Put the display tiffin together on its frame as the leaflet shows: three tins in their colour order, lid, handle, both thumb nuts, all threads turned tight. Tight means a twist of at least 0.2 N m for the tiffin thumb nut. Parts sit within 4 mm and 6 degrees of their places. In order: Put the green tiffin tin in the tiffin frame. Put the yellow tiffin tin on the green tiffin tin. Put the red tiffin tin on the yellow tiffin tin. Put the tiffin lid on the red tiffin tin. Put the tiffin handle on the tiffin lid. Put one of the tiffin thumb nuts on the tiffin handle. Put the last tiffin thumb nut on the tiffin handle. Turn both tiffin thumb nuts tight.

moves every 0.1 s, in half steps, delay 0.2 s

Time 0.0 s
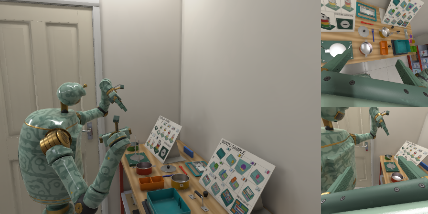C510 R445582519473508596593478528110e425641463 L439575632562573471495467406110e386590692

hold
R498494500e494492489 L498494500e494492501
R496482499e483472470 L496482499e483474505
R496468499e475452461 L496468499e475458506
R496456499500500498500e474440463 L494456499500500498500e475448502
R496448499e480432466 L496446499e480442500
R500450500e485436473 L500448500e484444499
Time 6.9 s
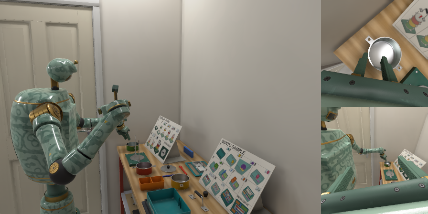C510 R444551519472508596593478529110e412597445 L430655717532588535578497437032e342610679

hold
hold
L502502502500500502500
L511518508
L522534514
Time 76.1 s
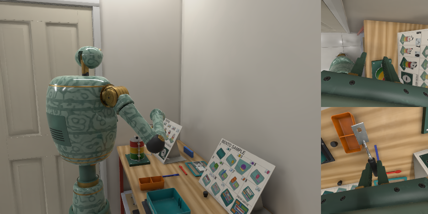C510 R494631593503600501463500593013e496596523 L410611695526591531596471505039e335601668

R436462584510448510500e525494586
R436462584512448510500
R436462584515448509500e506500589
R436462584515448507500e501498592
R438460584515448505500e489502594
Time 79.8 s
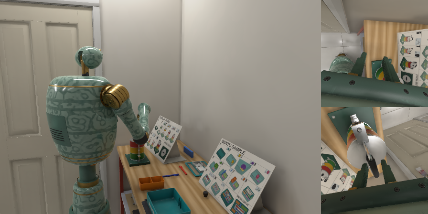C510 R455628660470592525407478472032e471607580 L410611695526591531596471504039e335601668

R528458467494512499500e543484488
R542478451490518500503e544490469
R557506433487524502500e545500443
R565526422486528501500e540506424
R566532419486528501500e535504419
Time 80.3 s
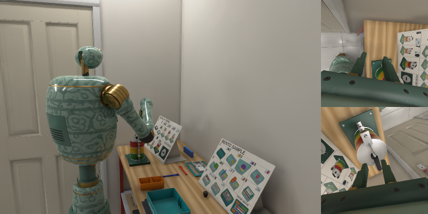C510 R463619651473593524404477483035e482604573 L410611696526591531596471504039e335601668

R568530419487528502500e531502418
R568530419487528502500e525500417
R568530419487528502504e519498420
R565530420488528500500e514496423
R565530420488528500500e510492425
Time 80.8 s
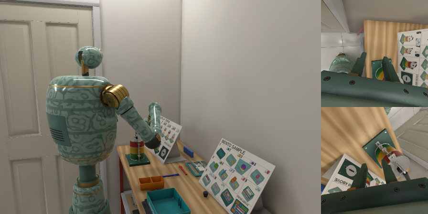C510 R482627629478595520404475512035e490605551 L410611695526591531596471504039e335601668

R567530421488530500500e503490427
R567530421488530498500e498490433
R565530420488528498500e495492436
R565530420488528498504e494492442
R567530421490530498500e492492446
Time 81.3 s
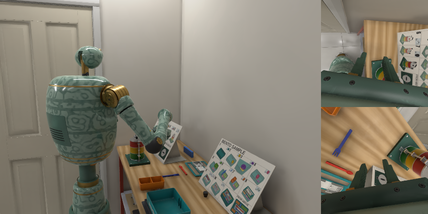C510 R500636608483597515411478541039e490603531 L410611695526591531596471504039e335601668

R567530421491530496500e489492451
R567528421491528496500e487492459
R565528420491528496500e488494465
R565530420491530496500e489496472
R567530423492530497504e490496478
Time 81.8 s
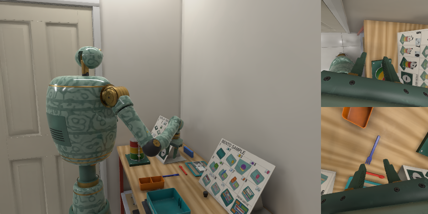C510 R519644586488599511426484565043e487601518 L410611695526591531596471504039e335601668

R567528423492530497500e491496484
R567528421493530495505e494496489
R565530420493530495500e498498491
R565530422493530495500e503496496
R567530423493530495500e508494501
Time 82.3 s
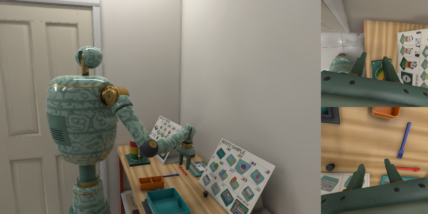C510 R537652564494600506447491584048e485600514 L410611695526591531596471504039e335601668

R567528423493530495503e513492504
R565528424493528493500
R557524435495524493500
R543516453497518495500
R525510472496512497500
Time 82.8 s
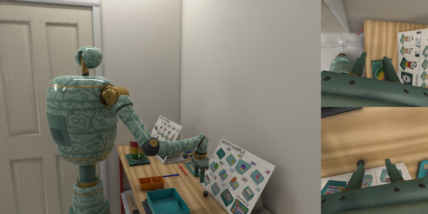C510 R555660542499600501472498596051e489597515 L410611695526591531596471504039e335601668

R510504490
R502500498
R500498500500500498500
hold
hold
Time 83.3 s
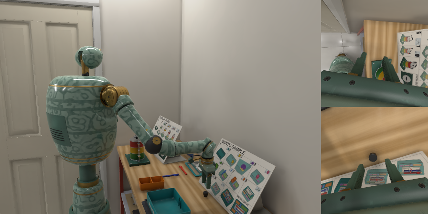C510 R560662537500600500479500598051e491596516 L410611695526591531596471504039e335601668

R498518498
R497534495
R497538495500500502500
R498538498
R498534498
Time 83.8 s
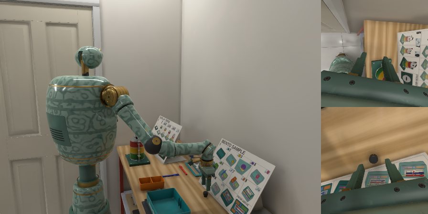C510 R560667536500600500479500598051e491597518 L410611695526591531596471504039e335601668

R500528500
R500516500
hold
hold
R498498500500500498460
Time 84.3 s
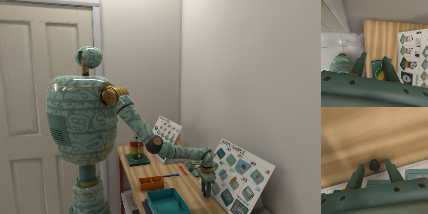C510 R560674536500600500479500598051e492598521 L410611695526591531596471504039e335601668

R500498500500500500460
R500500500500500500463
hold
hold
hold
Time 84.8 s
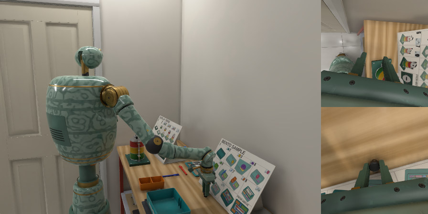C510 R560674536500600500479500598024e492598520 L410611695526591531596471504039e335601668

R495472505
R487444516500496500500
R466442539500482500500
R446454563500470502500
R437462578500464502500
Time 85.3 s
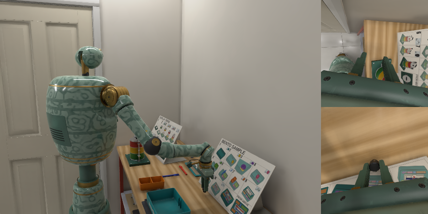C510 R556665540501600500473500596024e488598516 L410611695526591531596471504039e335601668

R436464582502464502500e482514499
R434466581502464502500e487514506
R434466583500464502500e494508509
R432466583500464502500e502504513
R434466583500464502500e507504518
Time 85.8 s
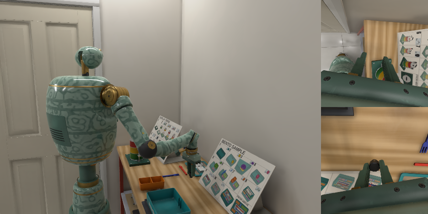C510 R539655562501600500443501582024e484601515 L410611695526591531596471504039e335601668

R434466583502464502500e512504525
R434466581502464502500e515504529
R434466581500464502500e520502536
R434466583500464502500e522502545
R434464583502466500500e523500551
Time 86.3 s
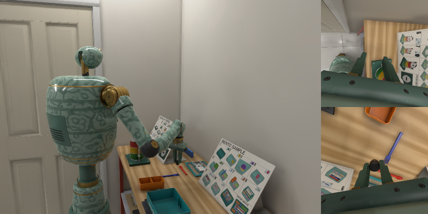C510 R523647582501600500421500561024e486602519 L410611695526591531596471505039e335601668

R434464581502466500500e522500557
R436466582500464502500
R436466584500464502500e536482568
R434464581502464500500e542470571
R435464580502464500500e537470576
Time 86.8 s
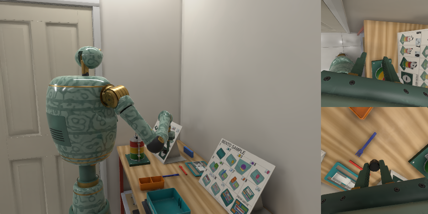C510 R504637607500600500404501529024e495600538 L410611695526591531596471504039e335601668

R435464580502466502500e531468585
R434464581502464502500e518470591
R436464582500464502500e509468593
R434464581500466502500e500468598
R434464581502466500500e495464595
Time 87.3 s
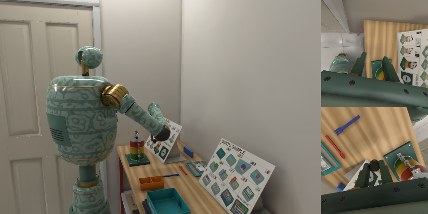C510 R487627629500600500400500496024e502592562 L410611695526591531596471504039e335601668

R434464581502464500500
R436464582502464502500
R434464581502466500500e465464591
R434464581502466500500
R436464582502466500500
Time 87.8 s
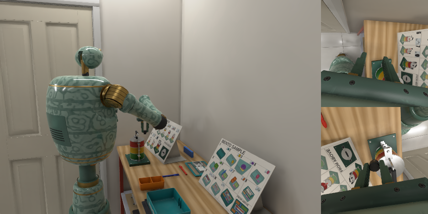C510 R469618652500600500407500463024e496582588 L410611695526591531596471505039e335601668

R437464580502464500500
R439470578504464501500
R450500562504466501500e426504547
R466534541504468501500
R484558519502476500500
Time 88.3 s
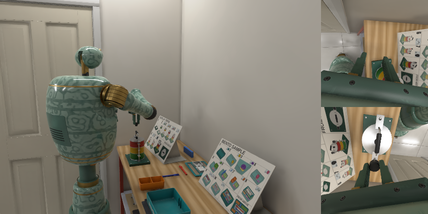C510 R453612673500600499424499435024e478576608 L410611696526591531596471505039e335601668

R497564506502488500500
R502560500
R500550500
R500528500
R500508498
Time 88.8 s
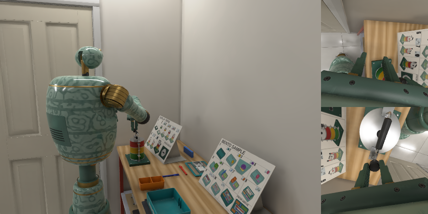C510 R451627675499600500432500426024e471584607 L410611695526591531596471504039e335601668

hold
hold
hold
hold
R504502499
R506506499498500498500
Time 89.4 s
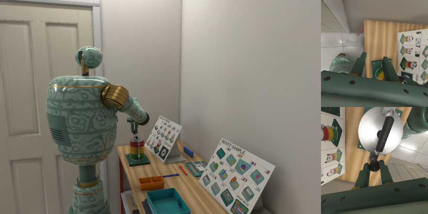C510 R451628675499600500432500426024e471584606 L410611695526591531596471505039e335601668

R504510499
R500510500
R500510498
R500508498
hold
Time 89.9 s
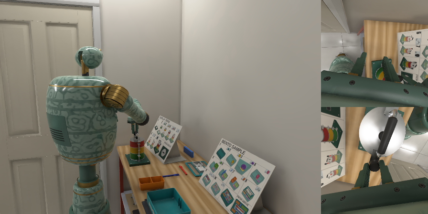C510 R452630675500600499432500426024e470585606 L410611695526591531596471504039e335601668

hold
hold
R500502500502540500500
R500502500502582500500
R500502500500598500500
R500502500500600500500
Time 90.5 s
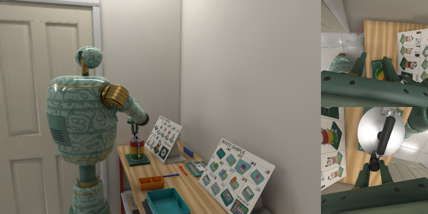C510 R452631675500600500418500442024e470585605 L410611695526591531596471504039e335601668

R500502500500600500500e491508496
R500502500500598500500
R500502500502598500500
R502502500500594500500
R502502500500560500500
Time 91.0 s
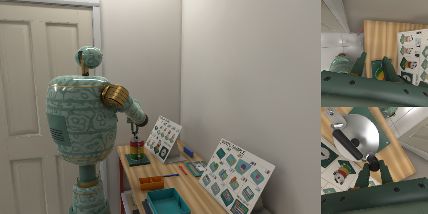C510 R452631675501600501402501522024e469586605 L410611695526591531596471504039e335601668

hold
hold
hold
R502502500500502500514
hold
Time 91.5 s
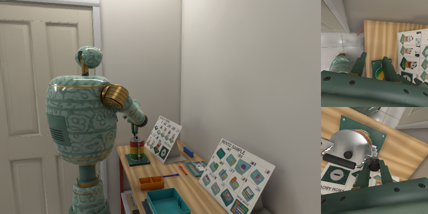C510 R452631675502600501421501562024e468587605 L410611695526591531596471504039e335601668

hold
hold
R498484498
R498460498
R499440494500502498500
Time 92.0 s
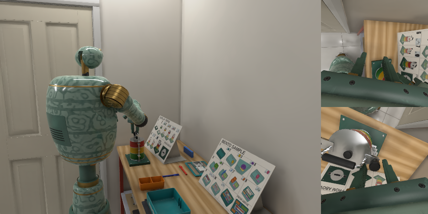C510 R452631675502600501422501562038e468587605 L410611695526591531596471504039e335601668

R499428484500506498500e532474504
R499424463500516500500e565454498
R497424440500526502500e598428487
R505446418498532502503e601432472
R514482403496536501500e588460453
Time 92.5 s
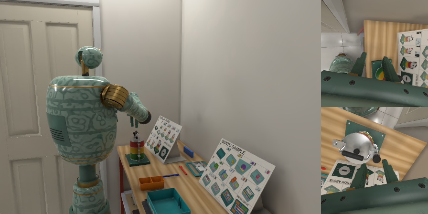C510 R451613670503600503428500569038e482576605 L410611696526591531596471504039e335601668

R520512400496536501500e574484438
R524532403496534501500e562506430
R528542403498532502500
R528546403498532502500
R528546403498532502503
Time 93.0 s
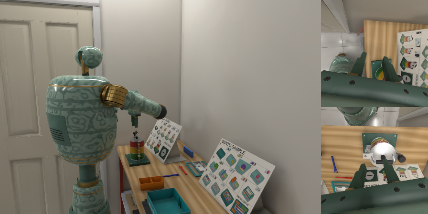C510 R456613645503600502453500588041e502574587 L410611695526591531596471504039e336601668

R527546405498532502500e531526406
R527546405498534502500e524528401
R527546405498532500500
R527546405498532500500
R526544405500532500500
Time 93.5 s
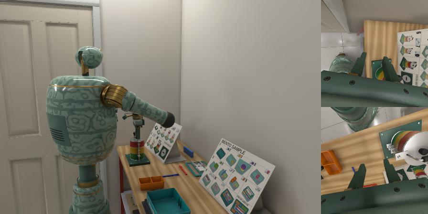C510 R464626619502600501482499598044e510580561 L410611695526591531596471504039e336601668

R526544405500532500503e512484392
R527544405498532500500
R527544407498532500500
R527544409500532500500
R527544407500530500500
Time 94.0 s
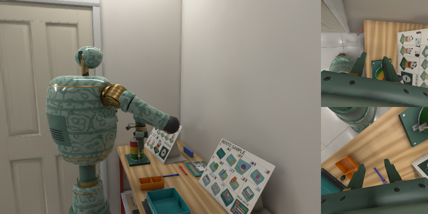C510 R471638593502600500513500599047e512576531 L410611695526591531596471504039e336601668

R527544407500532500500
R527544407500532500503
R527544407500532500500
R525538419500528500500
R519528438500522500500e488466463
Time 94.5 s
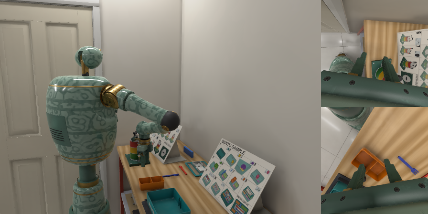C510 R478649570502600500539499592050e510565512 L410611695526591531596471504039e336601668

R517522450500518500500e484480467
R517522454500516500500e487482473
R522520459500516500500e491480480
R528514469500516500500e496480489
R529510473500516500500e499480492
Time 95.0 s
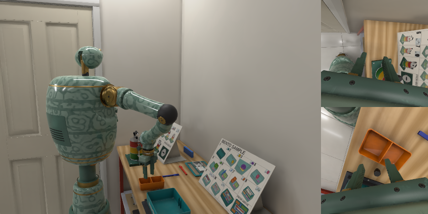C510 R485658551502600500559499581050e506555501 L410611695526591531596471504039e336601668

R533510476500516500500e503480496
R533510476500516500500e506484501
R537508484500514500500e504488501
R540504491500514500500e470516464 Le497498506
R527500495e460526454
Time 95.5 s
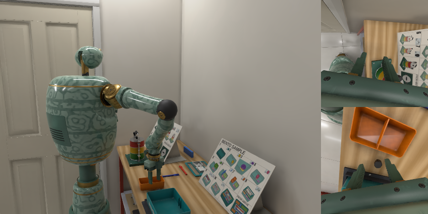C510 R494661544502600499570499571050e507550501 L410611695526591531596471504039e336601668

hold
hold
hold
R501516496500502502500e489518492
R498532491e475540483
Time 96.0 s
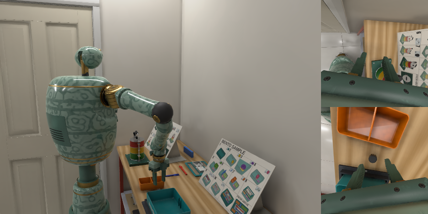C510 R498661543502600499574499568050e502553495 L410611695526591531596471504039e335601668

R497540493502502502500
R498540498
R500534500
R498528500
R498516500
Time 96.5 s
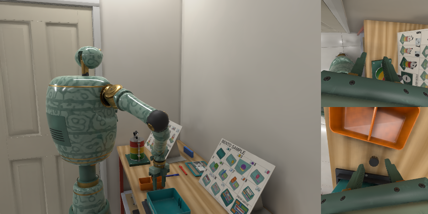C510 R498671542500600500575501567050e495565491 L410611695526591531596471504039e335601668

hold
hold
R500498500500500500460
R500500500500500500460
R500500500500500500461
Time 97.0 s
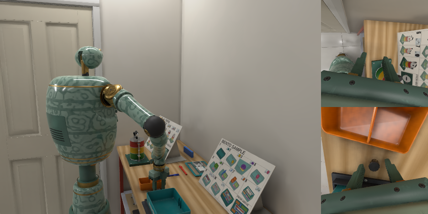C510 R497674542500600500574500567050e493567491 L410611695526591531596471504039e335601668

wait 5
R502500498
hold
hold
hold
R500470498 L527504487492488501500e520480524
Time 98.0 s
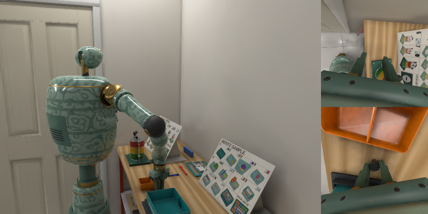C510 R498674542500600500574501567024e493567491 L410611695526591531596471504039e335601668

R500440498500496498500 L554508473484474501500e545462545
R497432506500474500500e533428510 L569510468479466504500e564456548
R491434515500454502500e471484468 L576510465475464506500e578454543
R485438528500442500500e449522458 L583510460475460506500
R475448548500434498500e483530493 L588510453475456506500e600456518
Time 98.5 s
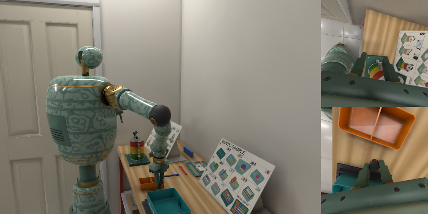C510 R497660543500600500561500579024e496556490 L424613689517596522593477530039e348592678

R469460572500430500500e530520534 L594510452474454509500e604452511
R469464580500430500500e542524548 L595510456475454512500e607460493
R469464578500430500500e523546543 L580508462480460511500e591472480
R466464577500432500500e505574542 L557504468486470508500
R461462578500432500500e497588548 L531502477493484503500
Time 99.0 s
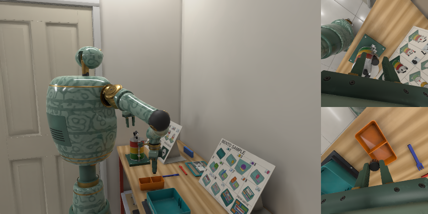C510 R490649561501600499501501600024e499565496 L448617678501600504573497568039e376581678

R463462581500430500500e499586561 L512502490498494500500
R467464581500430500500e503578574
R467466581500432500500e505568586
R467466579500432500500e509556595
R468464577500432500500e512542602
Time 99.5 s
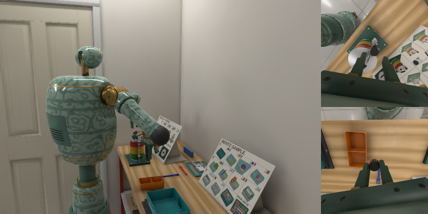C510 R480639583501600499440501580024e499587514 L452617675500600501568500574039e381580676

R467464579500432500500e513530606
R467464579500434500500e511518608 L500498500
R465464579500434502500e516498611
R465464579500432502500e521480610
R466464577502432500500e517470609
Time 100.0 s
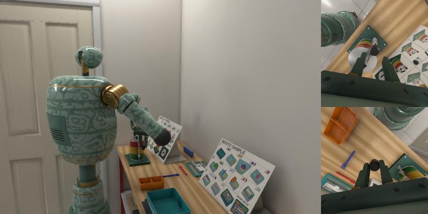C510 R471629605501600499404501526024e503593544 L452617675500600501568500573039e381580676

R466464577502432500500e508468603
R467464579500432502500e498466599
R469466580500434502500e491464594
R481476580502434500500e482476578
R495486582502434500500e476488565
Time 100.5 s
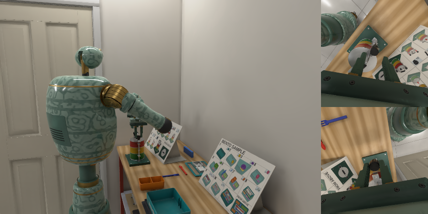C510 R462620627501600499408500462024e504584573 L452617675500600501568500573039e381580676

R503506570502446500500e472506544
R506528546502466500500
R506542523502482500500
R503546507
R502534500
